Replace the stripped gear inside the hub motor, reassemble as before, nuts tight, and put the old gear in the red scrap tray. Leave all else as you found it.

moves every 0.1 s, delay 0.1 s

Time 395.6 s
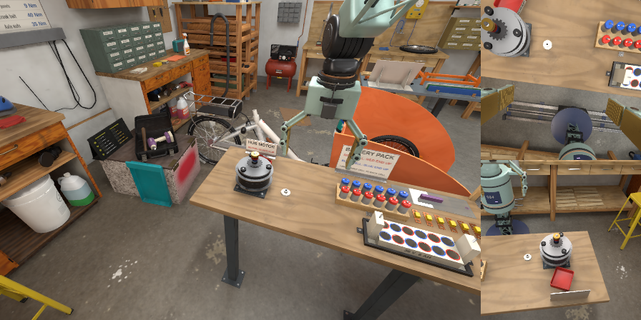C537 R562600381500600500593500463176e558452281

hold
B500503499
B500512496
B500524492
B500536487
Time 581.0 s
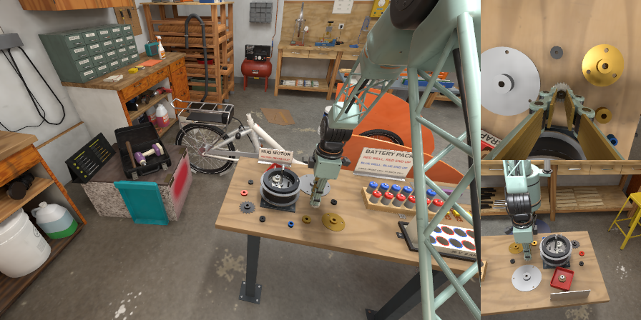C537 R583671406500600500479500402018e573492336

hold
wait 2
R500489500
R500476500
R499460499
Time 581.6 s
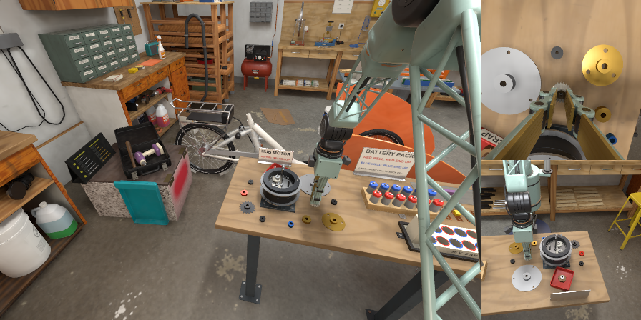C537 R583668406500600500479500402017e573491335

R499450501
R496444501
R493442502
R487444504
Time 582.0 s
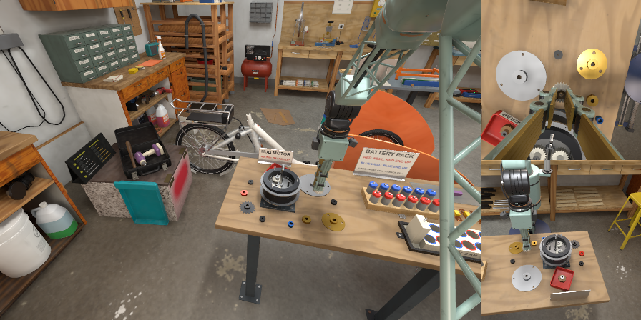C537 R582643406500600501479501402017e570478321

R480446506
R468452509
R459460512
R454473513
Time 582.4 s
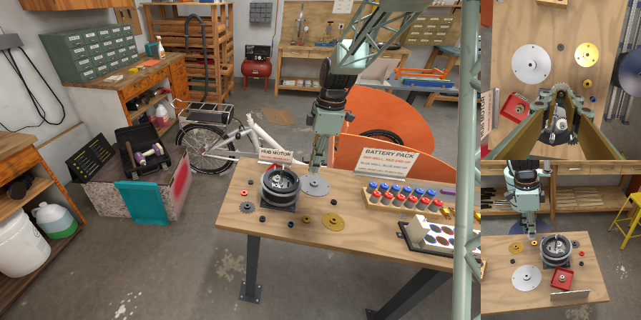C537 R572624409500600500478500402017e565472314

R454485514
R464500511
R476512507
R489524504
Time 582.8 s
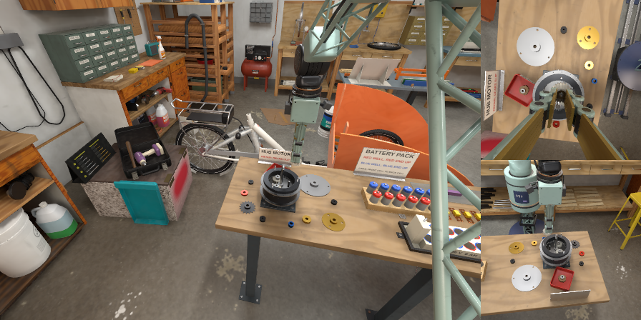C537 R555620414502600499479499402017e555472314

R497533501
R500537500
R500536499
R500531500
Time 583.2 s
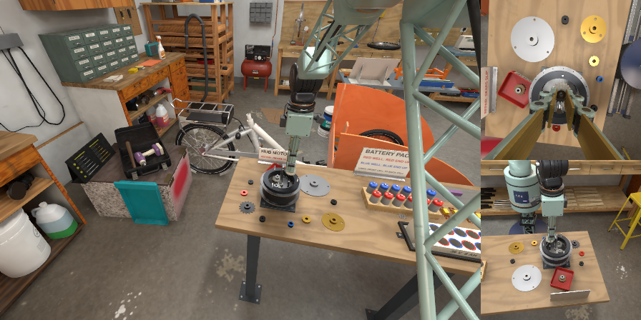C537 R553634414500600499479499402017e554477321

R500524500
R500514500
hold
hold
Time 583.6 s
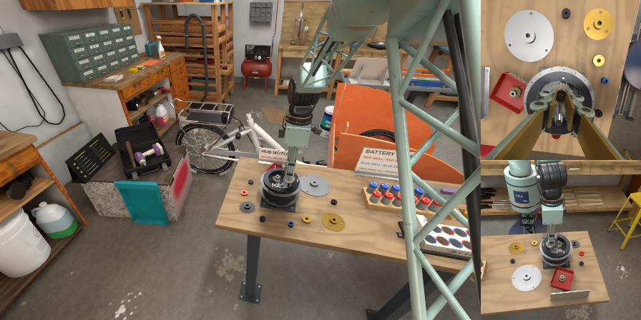C537 R553643414500600499479499402017e554481325

hold
R500502500
R501505500
R501508500
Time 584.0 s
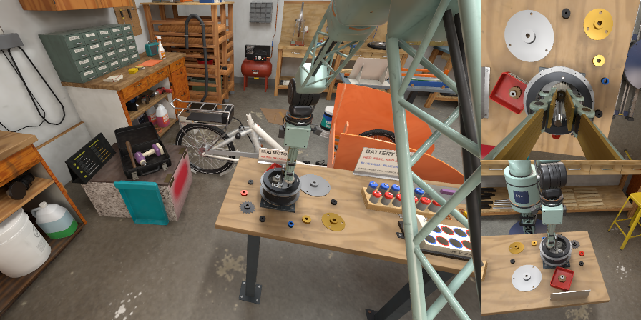C537 R553643414500600500479500402017e554481325

R500510500
hold
R500502500
hold
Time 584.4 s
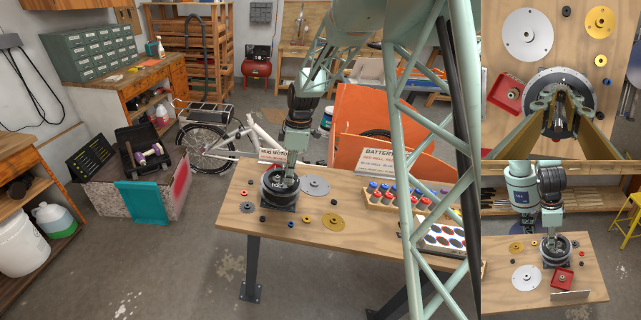C537 R553646414500600499479500402017e554482327

R500500500
R500502500
R500510500
R500518500
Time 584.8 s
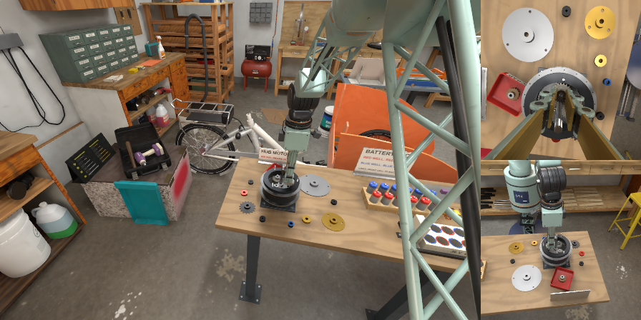C537 R553647414500600500479500402017e554482327

R500517500
R500510500
R500504500501500500500
R500502500
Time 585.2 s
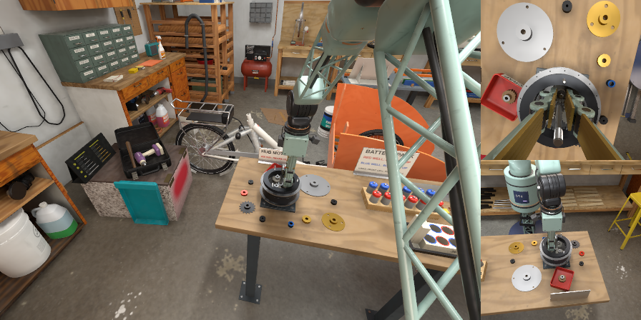C537 R553653414500600500479500402018e554485330

hold
hold
R500501500500500500511
hold
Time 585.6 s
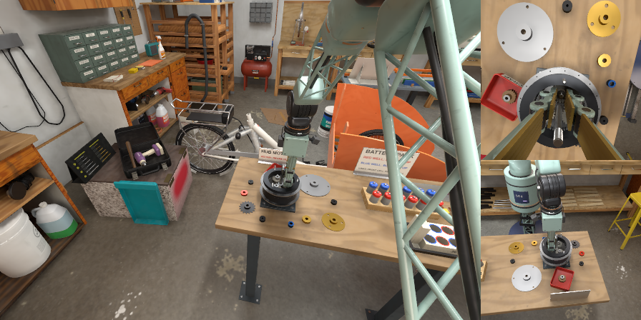C537 R553653414500600500479500402017e554485330

hold
hold
hold
hold
R500492500
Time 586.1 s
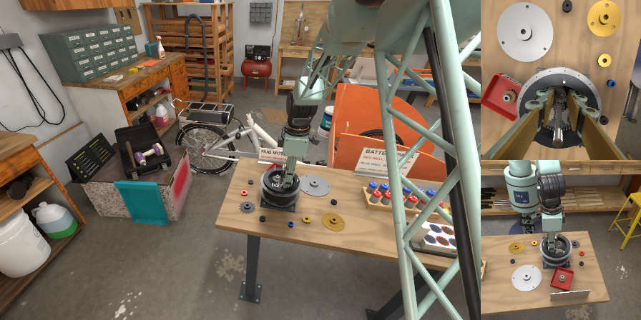C537 R553653414500600500479500402029e554485330

R500478500
R500463500
R500454500
R500452500
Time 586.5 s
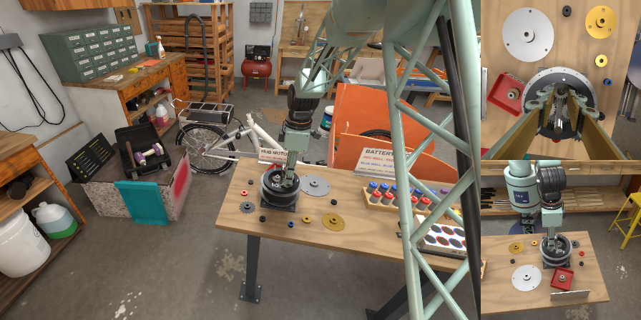C537 R553644414500600500479501402029e554481326

R500452500
R503462498499500500515
R509476494
R519494488
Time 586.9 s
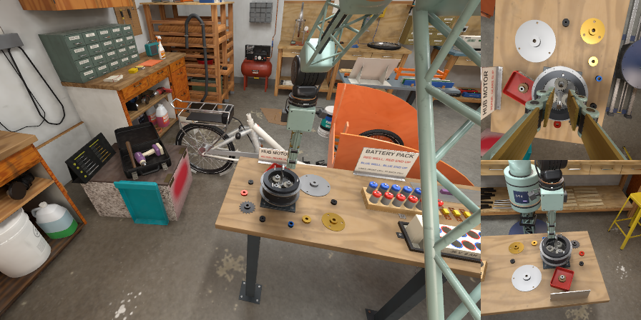C537 R554625414500600501479501402029e555473316

R529510479
R536522475
R539529473
R539533472
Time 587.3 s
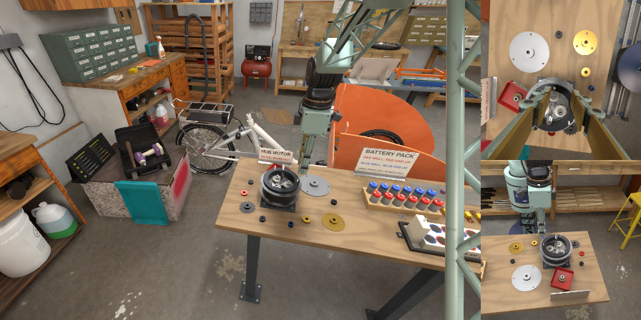C537 R567629405500600500479500402044e563470312

R539536472
R538537473
R537538473
R535538474
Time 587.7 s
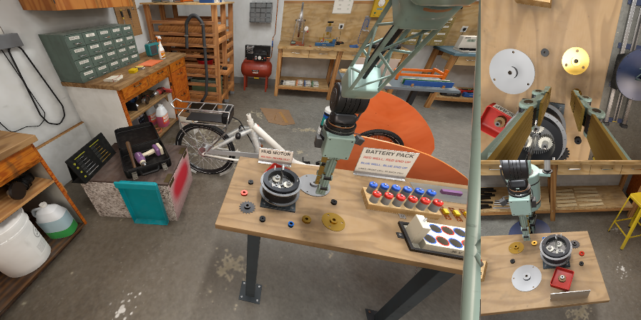C537 R582642394499600501479500402044e570472314

R533538476
R527534481
R518528487
R509517493
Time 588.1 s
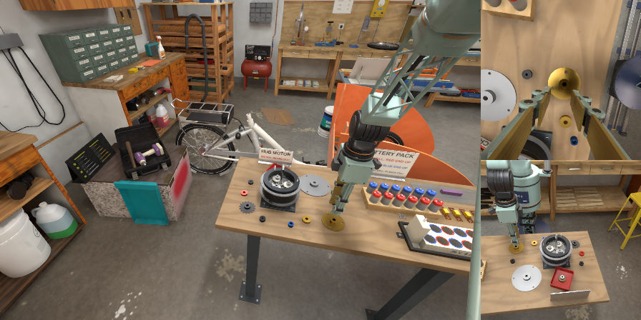C537 R596659384499600500479500402044e580477318

R503507497
hold
hold
R500510500
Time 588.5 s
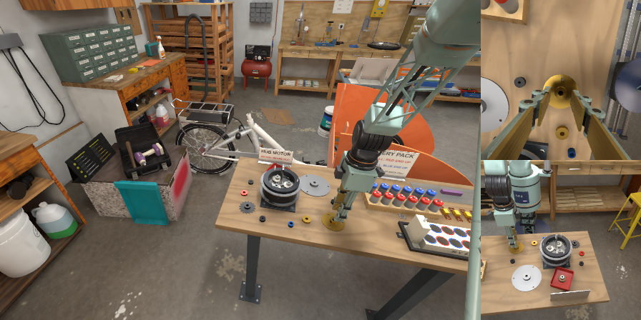C537 R598663382500600500479500402044e583479320

R500520500
R500523500
R499519500
R500512500
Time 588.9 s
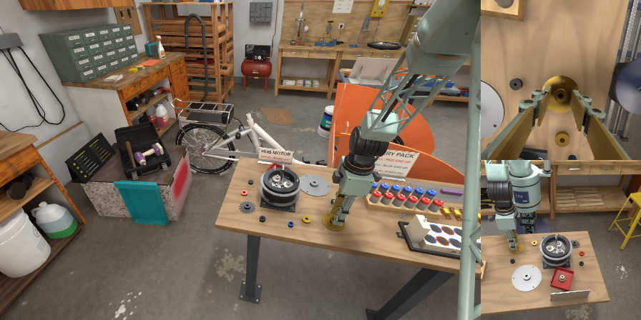C537 R598670382500600500479500402044e583483324

R500506500
hold
R500500500500500500460
R500500500500500500460
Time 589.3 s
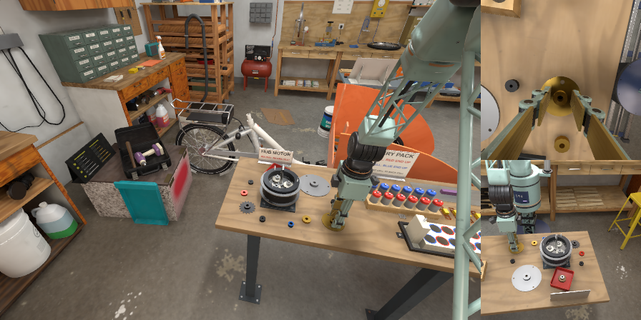C537 R598673382500600500479500402044e584485327

R500500500500500500460
R500500500500500500460
R500500500500500500470
hold
